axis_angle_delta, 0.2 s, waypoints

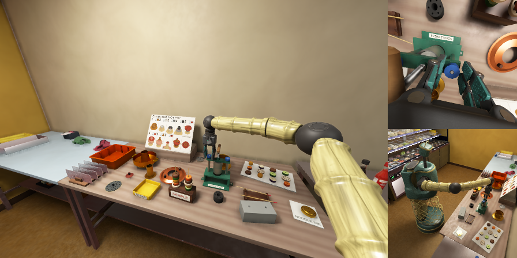R 896 -174 1004, 1 -2 -100, 48 88 -1, 39. Base. Camera 143 -8 1452, 94 -8 -32, -8 -100 0

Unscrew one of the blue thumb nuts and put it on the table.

position: 0.0 0.0 -0.1; rotation: 0.02 0.00 -1.00 25.5
base: 0.0 0.0 0.1
